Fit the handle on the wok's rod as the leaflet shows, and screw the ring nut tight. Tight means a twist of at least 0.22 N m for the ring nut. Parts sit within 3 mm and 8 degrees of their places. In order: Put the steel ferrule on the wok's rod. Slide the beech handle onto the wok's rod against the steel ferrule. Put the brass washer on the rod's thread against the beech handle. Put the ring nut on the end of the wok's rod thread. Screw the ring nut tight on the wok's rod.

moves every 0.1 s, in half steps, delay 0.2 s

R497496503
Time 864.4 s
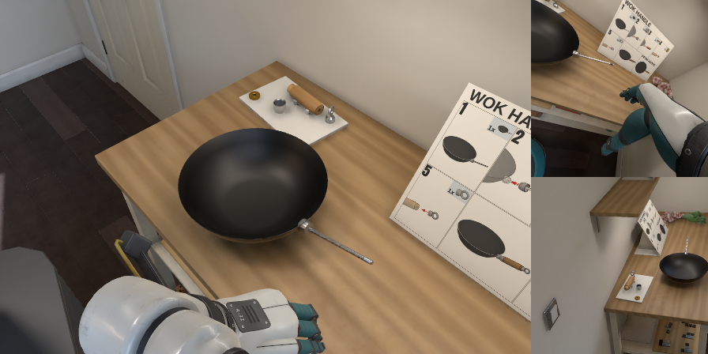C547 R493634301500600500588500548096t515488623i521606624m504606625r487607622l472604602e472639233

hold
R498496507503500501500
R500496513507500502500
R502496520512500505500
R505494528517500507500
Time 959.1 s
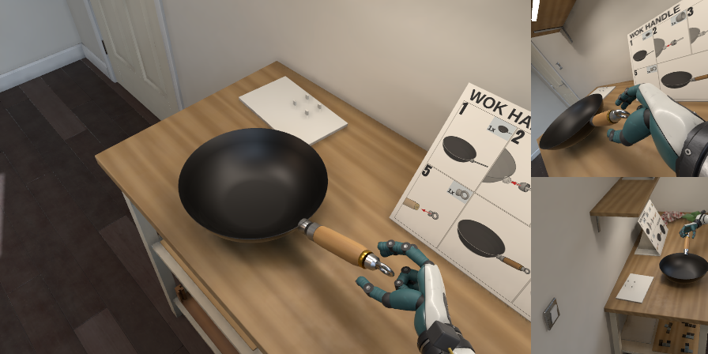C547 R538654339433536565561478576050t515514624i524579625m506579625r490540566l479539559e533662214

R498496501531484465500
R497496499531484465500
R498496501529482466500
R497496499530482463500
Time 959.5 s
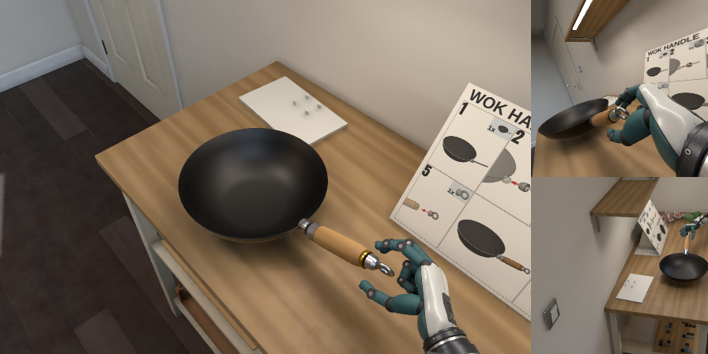C547 R539655339435539565545451574050t515514624i524579625m506579625r490540566l479539559e538658213

R496494501531482465500
R496494499533482460500
R496494499541476451500
R497496499551472442500
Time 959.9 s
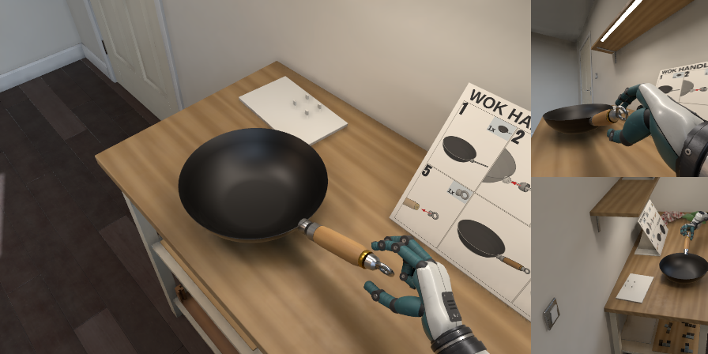C547 R539655339437541566523429566050t515514624i524579625m506579625r490540566l479539559e542654216

R498496501560466430500
R498498501567462422500
R496496501571458414500
R496498499573458414500
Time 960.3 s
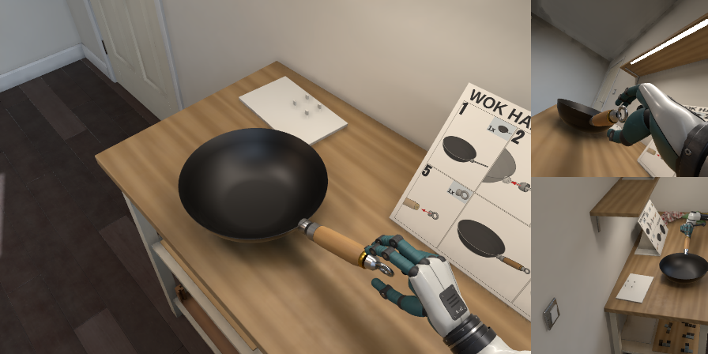C547 R539654340441542569480410538050t515514624i524579625m506579625r490540566l479539559e541655225

R496496499572456412500
R497498499574456411500
R497496499574458411500
R495496497572458412500
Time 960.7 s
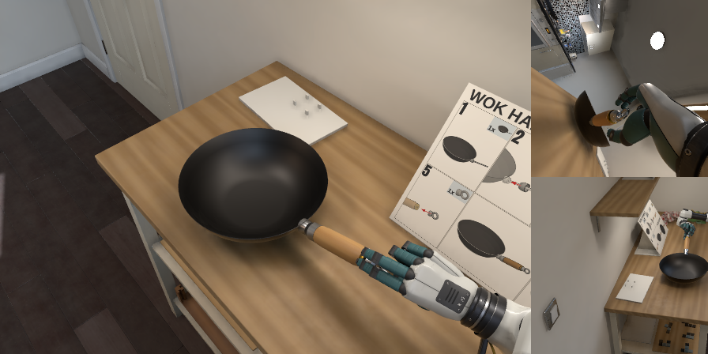C547 R539654340445540573429431484050t515514624i524579625m506579625r490540566l479539559e541652243

R495496497565462420500
R495496497551470437500
R497496497533482460500
R497496497
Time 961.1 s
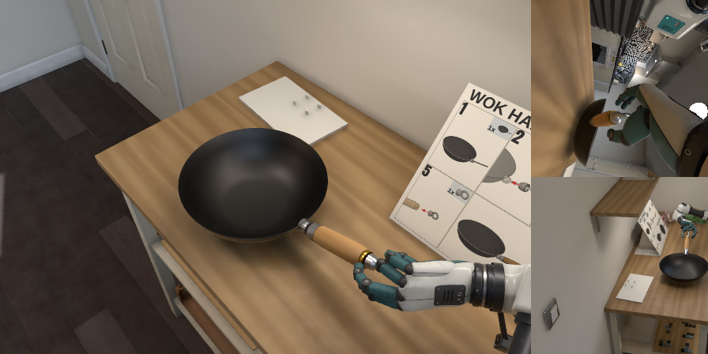C547 R539654340446534577417493444050t515514624i524579625m506579625r490540566l479539559e541647254

R497498497504498492500
R497498499
hold
Rt500507500i500493500m500493500
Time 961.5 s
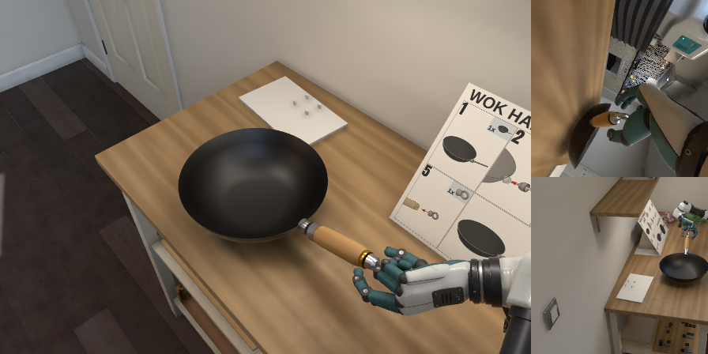C547 R539654340446533577421510440050t515514624i524579625m506579625r490540566l479539559e541647254

R496494499499498503500t500512500i500488500m500488500
Rt500512500i500488500m500488500
R496494499499500503500t500511500i500488500m500488500
Rt500510500i500495500m500495500
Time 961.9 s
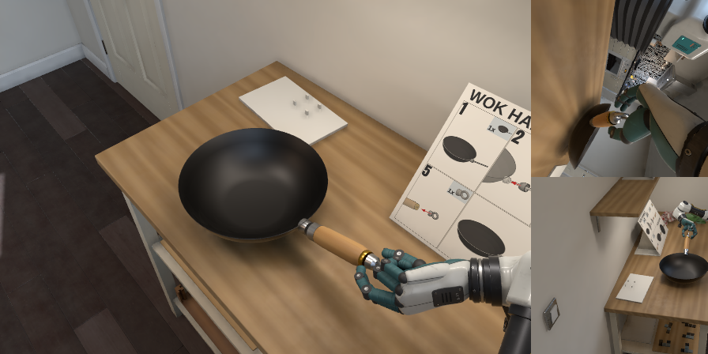C547 R539654340445533577421509439034t515522625i524571625m506571625r490540566l479539559e541647255

R496496499496502501500t500503500i500495500m500495500
R497498499497500503500i500499500m500499500
R496498499496502506500t501506498i499496499m500496499r500500499l500500499
R497496499492504509500t501513495i499493497m500494497r500500497l500500497
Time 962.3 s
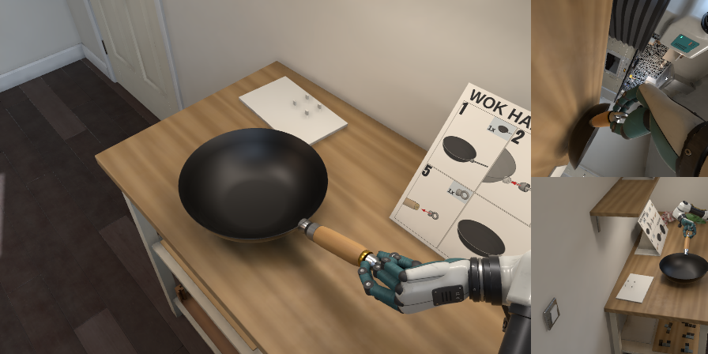C547 R539654340445534577421508440019t515530625i524564626m506563625r490540566l479539559e541647255

R497496499483510518500t502516494i499492497m500493496l501500497
R497496499471516533500r500500497
R497496499453528555500t502516495i499492498m499492497r500500497l501501498
R497494499437536573500l500500498
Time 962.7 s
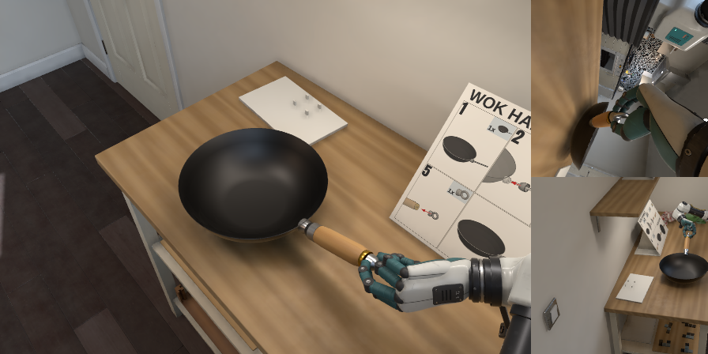C547 R538654340445535576418496443016t515531624i524562625m507562624r491540563l479539557e541647255

R497494499428542582500i498492498r500500497l500500498
R498494501426542585500r500500497l500500498
R500494500427542586500
R500496500427542586500t503516496r499501498l500501498
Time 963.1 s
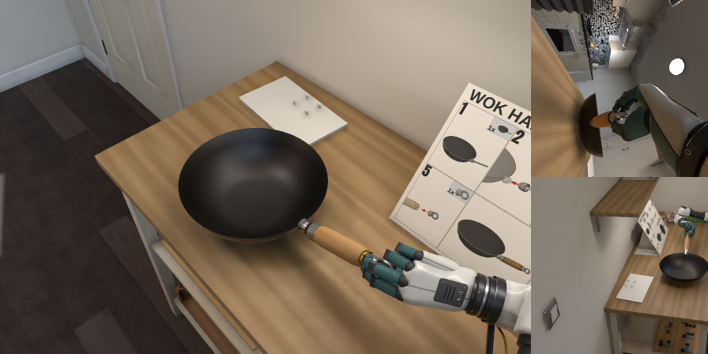C547 R538654340445541573424439476016t514530624i524561625m506562624r491540560l479540554e541649249

R500496500426542585500
R498496501428542582500
R498496501436538575500t503517495r500501499l500501499
R497498499444534566500
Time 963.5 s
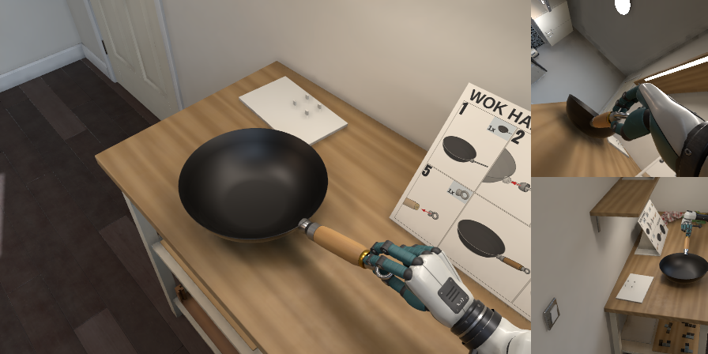C547 R539654340440543568470410530016t515530624i524561625m506561625r490541558l479541552e541654234

R498498501451530558500
R498498501456526548500r500501499l500500499
R498498501464520539500
R498498501467518536500
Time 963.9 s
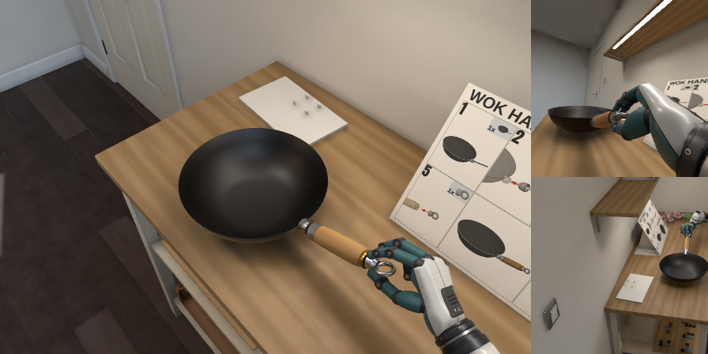C547 R539654340436541565517425564016t515531624i524561625m506561625r490541557l478542552e542655220

R498498501469518535500
R496498499469518535500
R496496499469518535500
R496498499468518538500
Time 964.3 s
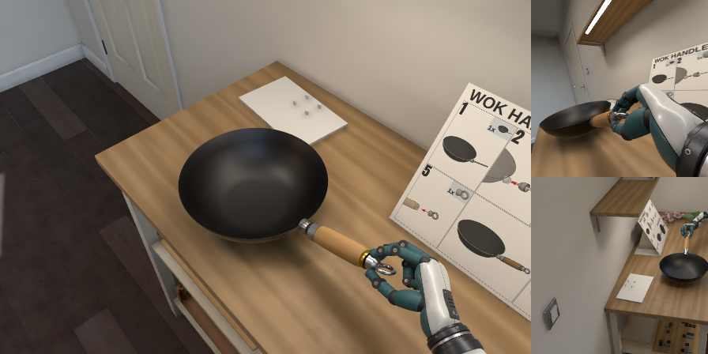C547 R539654340434539565541447574016t515531624i524561625m506562625r490542556l478541551e540656215

R498496501468518538500
R498498501466518538500
R498498501460522544500
R498498501454526553500
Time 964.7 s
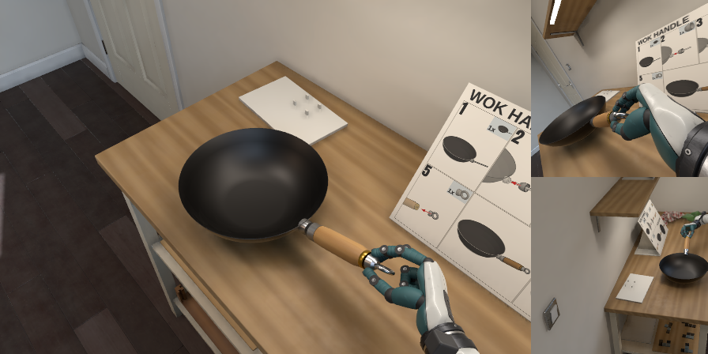C547 R539654340433536564559475576016t515531624i524561625m506562625r490542556l478541551e535661214

R498500501449530558500
R498498501442534567500
R497500499432538576500
R497498499426540585500
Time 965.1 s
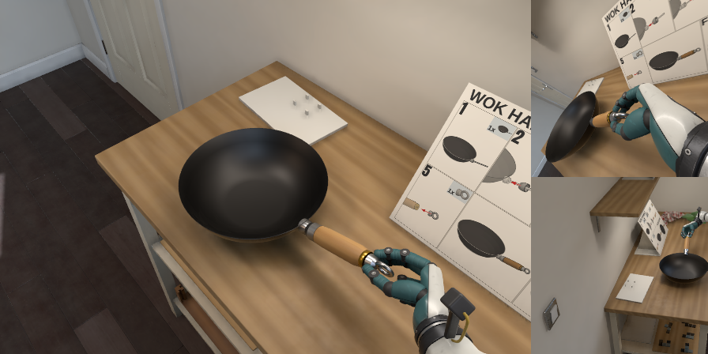C547 R539654340432533565572514568016t515531624i524561625m506561625r490542556l478541551e532664218

R497498499425540587500
R496498499425540587500
R495498497424540585500
R495498497424540585500
